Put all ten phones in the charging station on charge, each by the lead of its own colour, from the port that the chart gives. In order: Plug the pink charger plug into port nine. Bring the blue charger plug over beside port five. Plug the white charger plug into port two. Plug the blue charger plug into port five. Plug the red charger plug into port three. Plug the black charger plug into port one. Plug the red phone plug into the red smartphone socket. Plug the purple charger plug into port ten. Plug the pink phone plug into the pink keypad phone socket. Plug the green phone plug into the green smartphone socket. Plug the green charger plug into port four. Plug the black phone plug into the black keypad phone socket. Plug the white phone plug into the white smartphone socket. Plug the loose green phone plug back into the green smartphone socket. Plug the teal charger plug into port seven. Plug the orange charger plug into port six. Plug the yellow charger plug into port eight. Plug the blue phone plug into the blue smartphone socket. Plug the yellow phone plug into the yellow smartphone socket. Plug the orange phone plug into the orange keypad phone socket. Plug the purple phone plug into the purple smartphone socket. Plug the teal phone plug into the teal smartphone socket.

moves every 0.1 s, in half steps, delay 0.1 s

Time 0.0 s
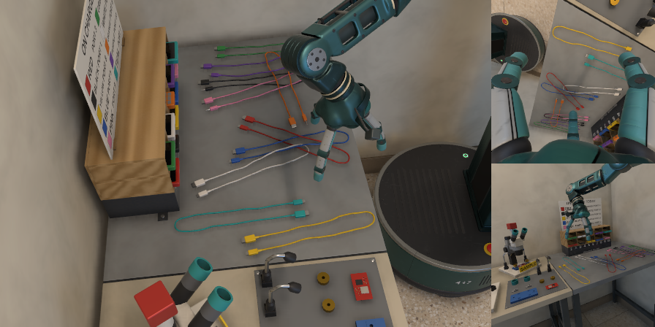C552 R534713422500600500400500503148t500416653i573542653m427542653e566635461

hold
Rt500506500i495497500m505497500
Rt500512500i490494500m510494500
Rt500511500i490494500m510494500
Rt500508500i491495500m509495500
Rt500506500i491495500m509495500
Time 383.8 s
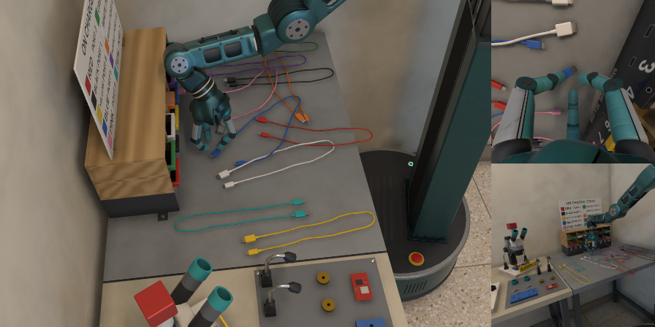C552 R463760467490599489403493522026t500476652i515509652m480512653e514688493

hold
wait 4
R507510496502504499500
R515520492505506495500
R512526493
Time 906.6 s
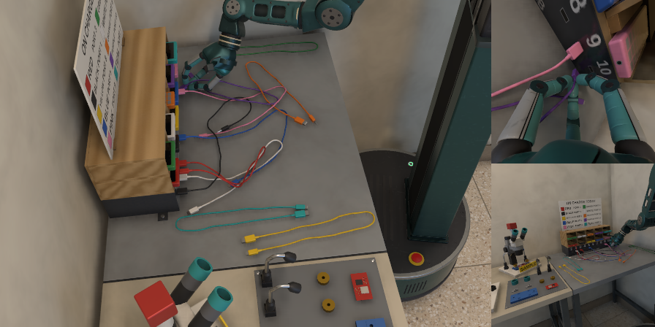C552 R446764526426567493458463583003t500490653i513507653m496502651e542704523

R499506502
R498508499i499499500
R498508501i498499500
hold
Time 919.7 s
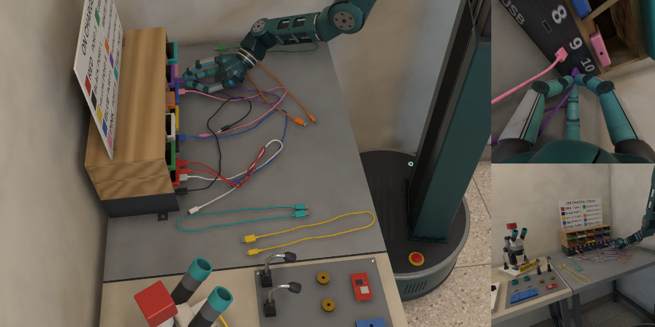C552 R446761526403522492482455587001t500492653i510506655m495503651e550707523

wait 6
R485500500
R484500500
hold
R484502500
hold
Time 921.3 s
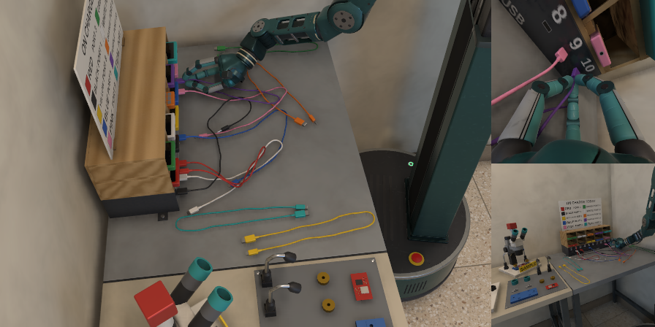C552 R445761526403522492482455587003t500490653i510506653m494504652e549707523

R502500499t500485499i512507499m487507501
R509498498t500493500i510506500m494503501
R511498499t500500501i503502501
R508498500
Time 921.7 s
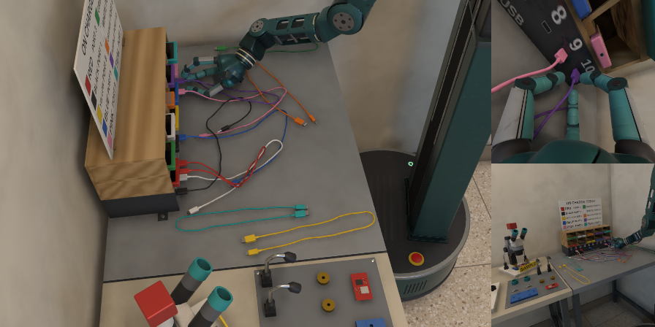C552 R446761526403522492482455587030t500476652i521512651m480511653e551708522

R512500501i498499501
R520498502t500501500
R532492503
R536486504
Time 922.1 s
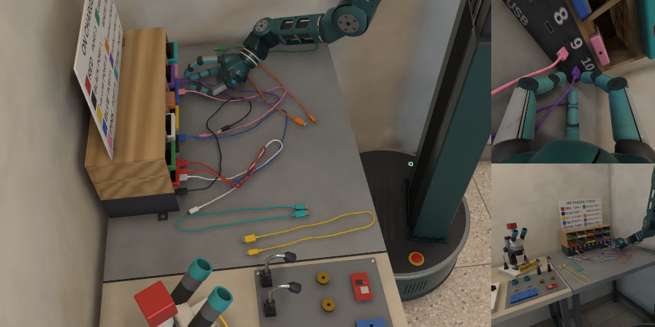C552 R450760526403523492482455587028t500478653i519511652m481511653e556710521

R527490501
hold
hold
hold
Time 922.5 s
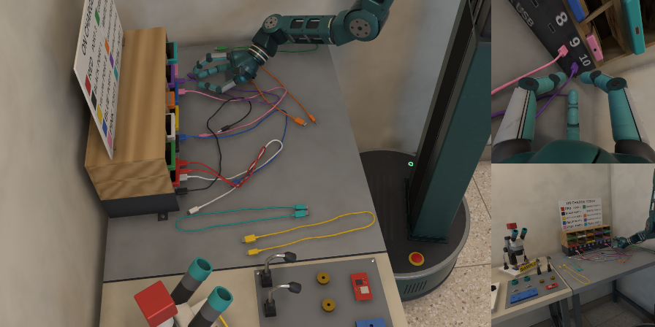C552 R454759527403523492482455587028t500478653i519511652m481511653e560711520

hold
hold
hold
hold
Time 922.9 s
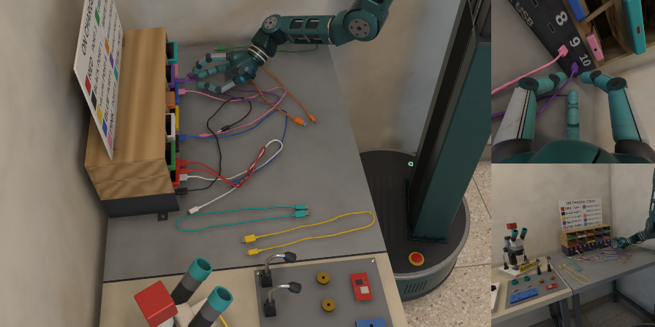C552 R453759527403522492482455587028t500478653i519511652m481511653e560711520

hold
hold
hold
R512480493499502496500t500502500i499499500m503498499
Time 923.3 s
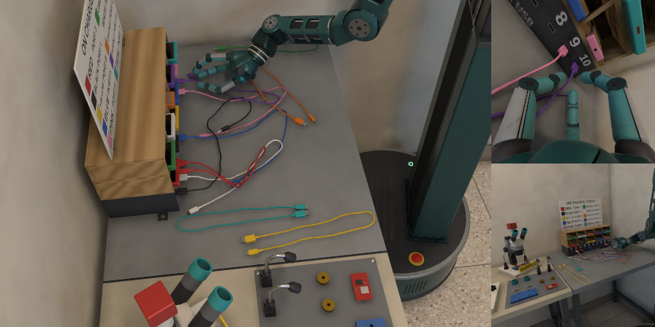C552 R453759527403522492482455587028t500478653i519511652m481511653e560711520

R523462484496504491500t500505498i494497498m507496497
R529464471493508481500t500502499i499499499m502499499
R527478462487512471500t500499500i500500501
R522488460486514467500t500498501m497501501
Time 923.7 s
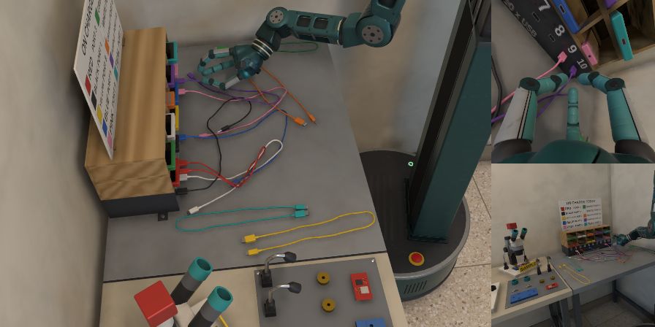C552 R459753521406535496482462591021t500481652i517510652m484509651e569713514

R519492464485516465500
R516494465485520465500
R518498466486522463500
R516498467488524463500
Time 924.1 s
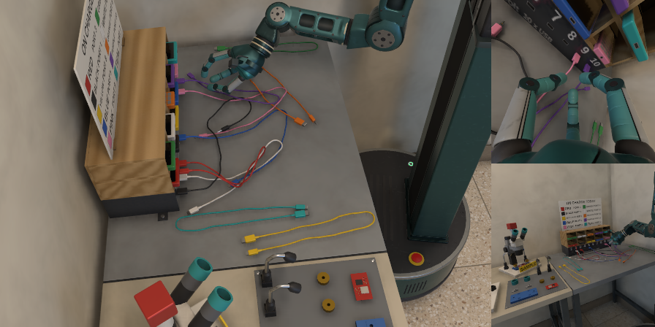C552 R463752513421561504488477597024t500480652i518510653m483510652e571713512

R513498468488526463500
R513498470488530463500
R513500470488532463500
R513500470489536466500
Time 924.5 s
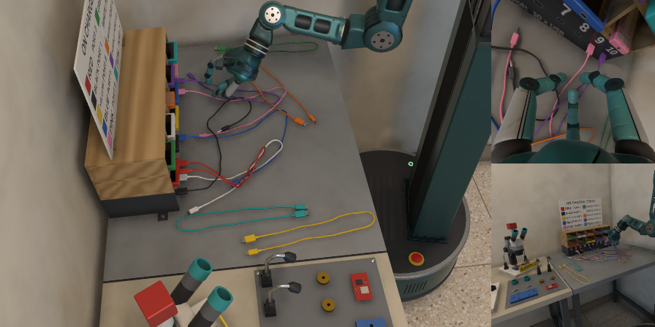C552 R466753508439578513502485599024t500480652i518510653m482510652e567713511

R513500470489538466500
R513498470489542466500
R513500468487546465500
R513502468489550466500
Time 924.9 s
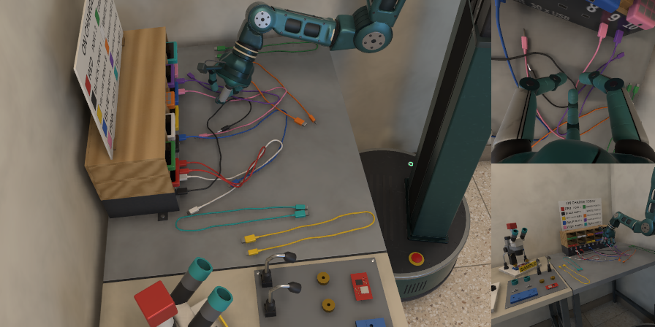C552 R470753501470593521533490594024t500480652i518510653m482510652e559711509

R513502468491552464500
R514502466491554466500
R516502465493556467500
R517504463495558467500
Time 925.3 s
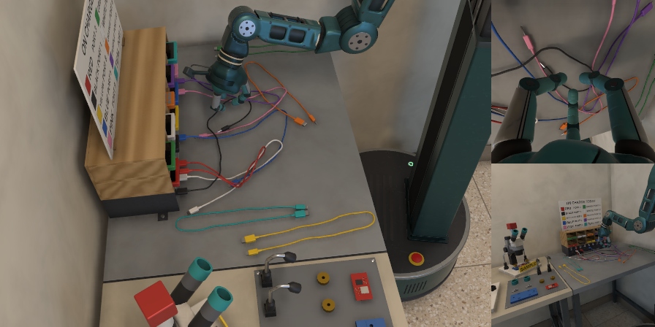C552 R474754495499598522560483578024t500480652i518510653m482510652e549708505

R517506463496556470500
R519516464499546475500
R518522466501534482500
R510516478501518490500
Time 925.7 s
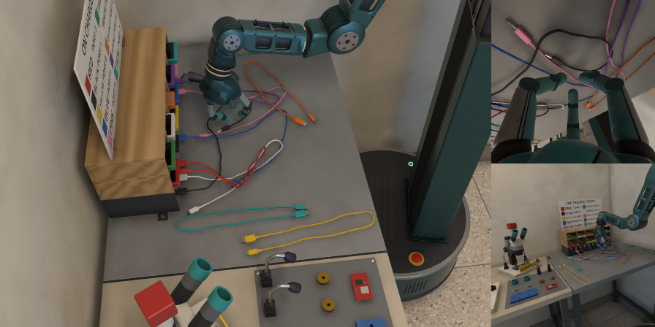C552 R478757487524596517579470554024t500480652i518510653m482510652e542705501

R504506493
R500500500500500500500
hold
R500500500
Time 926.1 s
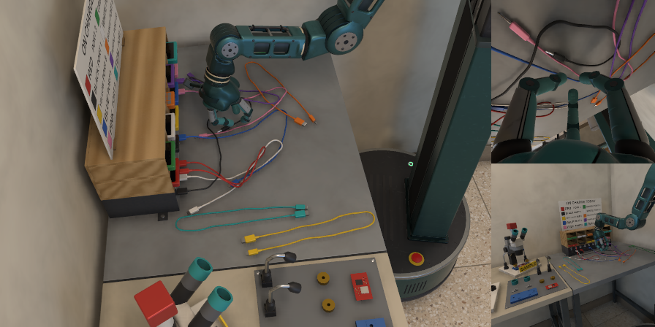C552 R479757486526595517580469552024t500480652i518510653m482510652e542704501

hold
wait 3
R508516508
R516532517
R515532515
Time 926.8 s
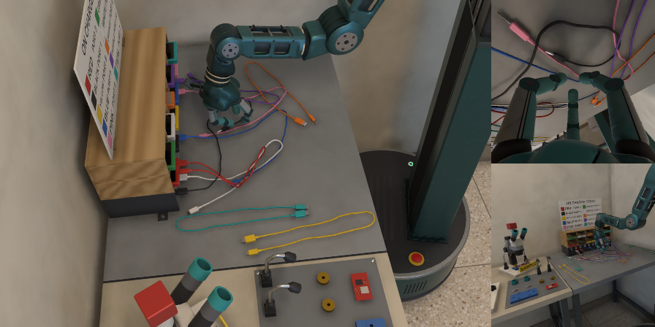C552 R480760487526595517580469552024t500480652i518510653m482510652e544706502

R505520505
R500514500
R500514500
R503508503
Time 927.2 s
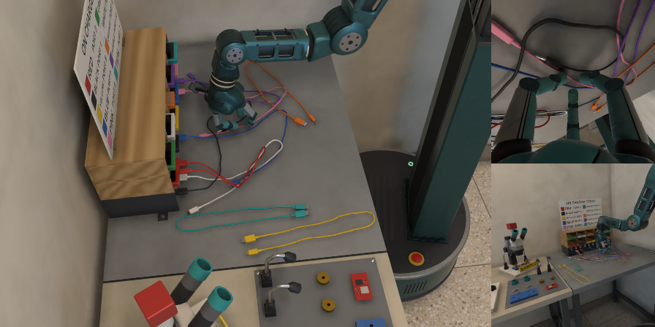C552 R481764488526595517580469552024t500480652i518510653m482510652e544706502

R511504505
R522504510
R530502513
R534502514t500499501
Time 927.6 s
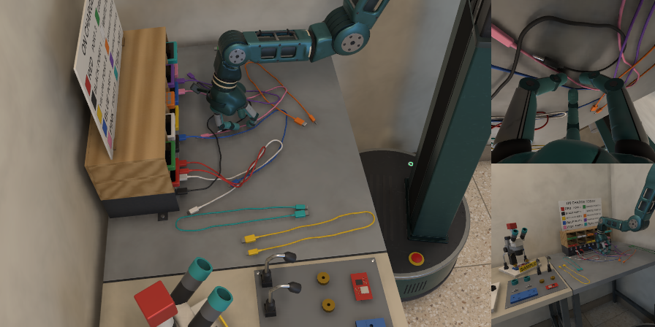C552 R483764489525595517580470552024t500480652i518510653m482510652e548707503

R531504515
R534504520
R537504525
R538504527
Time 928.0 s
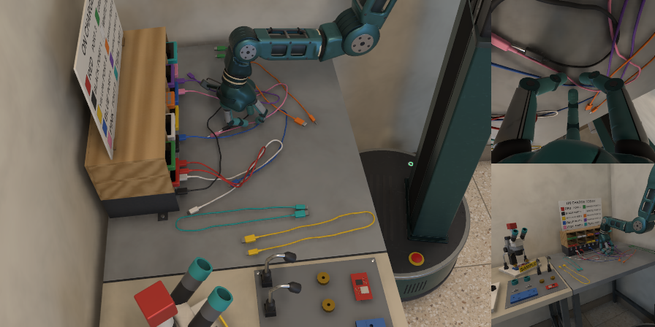C552 R489764493525595517580470552024t500480653i518510653m482510652e555710505

R538504527
R539504525
R539504525
R537504525
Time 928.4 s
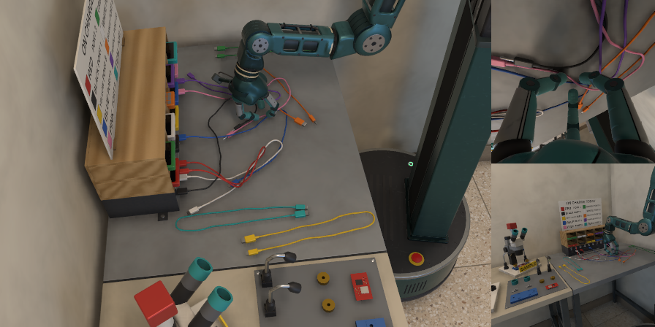C552 R497764498525595517580470552024t500480653i518510653m482510652e562712507

R535504522
R525500515
R512494508
R503482503
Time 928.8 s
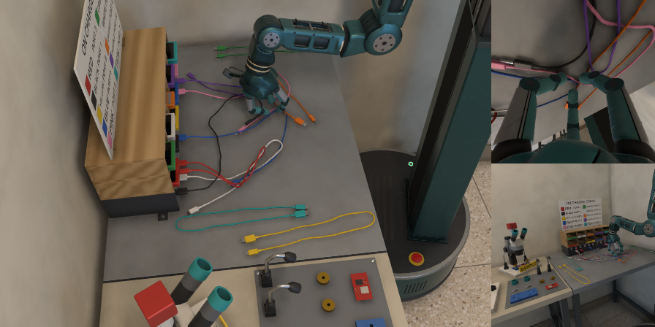C552 R502764501525595517580470552024t500479653i518510653m482510652e567713508

R500468500
R500454500
R500448500
R500466500
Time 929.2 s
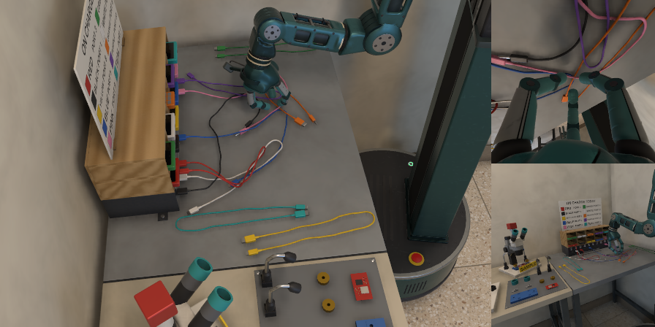C552 R502755502525595517580470552024t500479653i518510653m482510652e565712508

R500488500
hold
hold
hold
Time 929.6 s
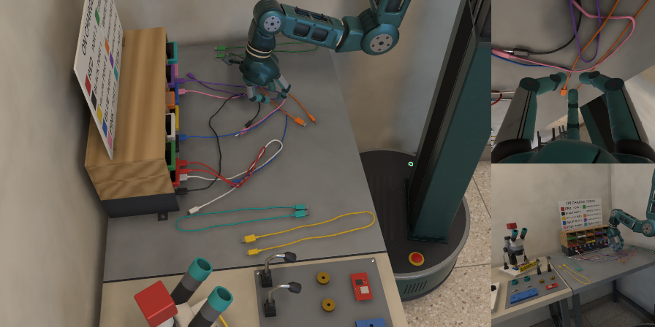C552 R502754502526595517580469552024t500479653i518510653m482510652e564712508

hold
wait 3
R481508472
R461518445
R452522434
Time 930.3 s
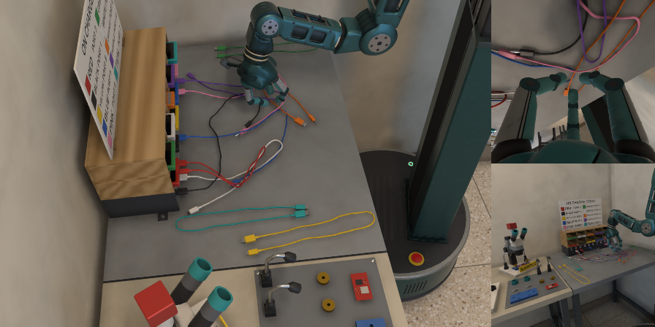C552 R497756494526595517580469552024t500479653i518510653m482510652e560711507

R455524439
R472530461
R491534487
R500530500
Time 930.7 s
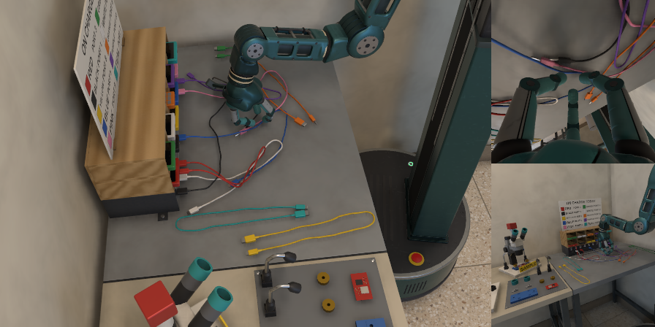C552 R492762487526595518579468552024t500479653i518510653m482510652e555710503

R502522501
R505512489
R511506476
R515504469
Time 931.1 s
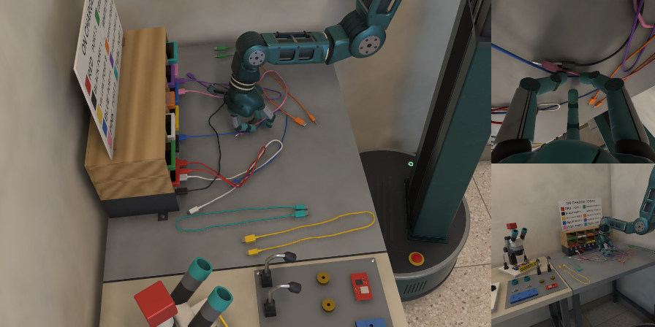C552 R493764485525595517580469552023t500481652i518510653m482510652e555710503

R517502468t500499500
R519502468
R518504472t500499500
R512502487
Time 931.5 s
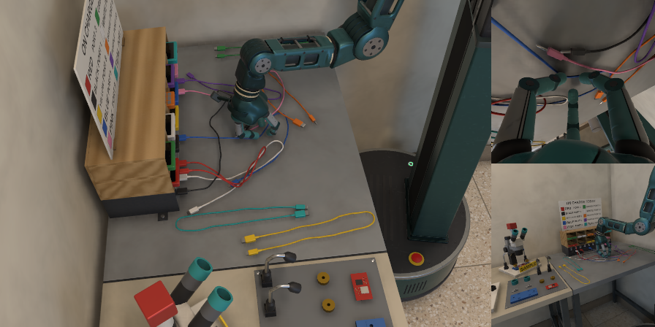C552 R495764479525595517580470552025t500478653i518510653m482510652e557710502

R505498504t500501500
R501486513
R501474513t500503499
R498470508
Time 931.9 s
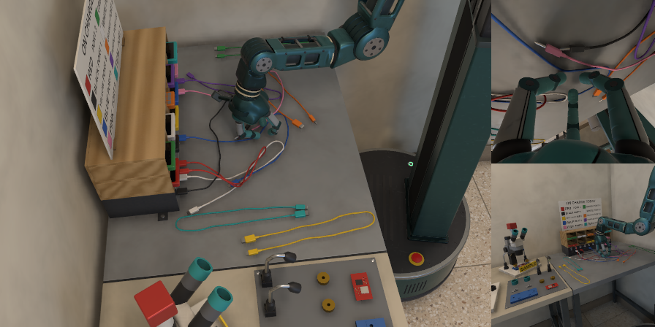C552 R496761480525595517580469552024t500479653i518510653m482510652e557710502

R499478504
hold
R500496500
hold
